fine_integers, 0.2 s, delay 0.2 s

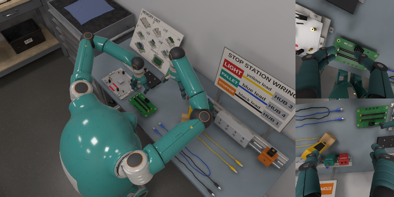R 439 18 260, 0 0 -100, 0 100 0, 126, tips 0 -75 146, 12 74 147, -12 74 147. L 366 240 87, 0 1 -100, 38 -93 -1, 46, tips 0 32 146, 12 -31 147, -12 -31 147. Base. Camera -109 -533 1206, 34 50 -80, 79 -61 -4
43890,1844,25989,-26,-31408,-32,12610,0,-7491,14558,1152,7365,14673,-1151,7365,14673,36557,23964,8656,-30747,-6045,11,4631,0,3228,14571,1152,-3111,14685,-1151,-3116,14690,0,0,0

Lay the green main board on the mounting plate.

43884,1835,26004,-26,-31408,-45,12610,0,-7487,14559,1151,7360,14675,-1151,7360,14675,37362,18918,8583,-31449,-947,-84,4646,0,3156,14596,1151,-3122,14678,-1152,-3127,14683,-2,-1,0
